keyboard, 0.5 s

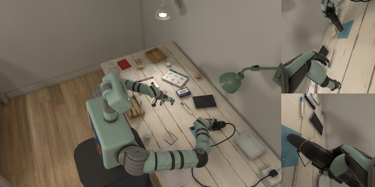R 391 1342 907, 45 89 -8, 43 -14 89, 28, tips 15 20 104, 18 62 105, 3 59 105. L 102 1339 1114, -2 98 22, -100 0 -6, 62, tips 13 -2 105, 18 -77 106, 3 -77 105. Base. Camera 1462, -4 74 67, 100 6 0

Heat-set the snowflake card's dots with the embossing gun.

R> d14 s35 e1 x15
